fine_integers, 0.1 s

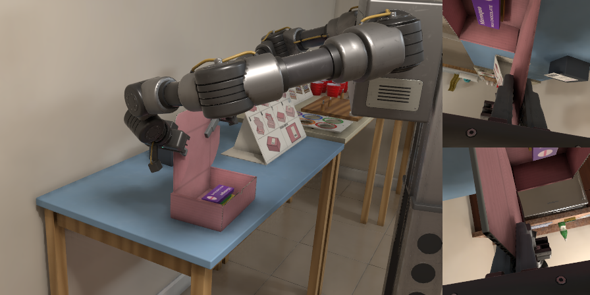R 529 -8 197, 19 83 -53, -97 23 2, 3. L 561 142 185, -20 -79 -58, 97 -23 -2, 9. Base. Camera 208 1336 629, 19 -93 -33, -98 -21 5
52918,-814,19655,-13821,17637,7823,251,56142,14165,18511,18585,14876,-9802,898,0,0,0

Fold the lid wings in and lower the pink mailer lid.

52919,-814,19628,-13843,17628,7865,14,56163,14150,18502,18556,14893,-9770,0,2,-1,-3
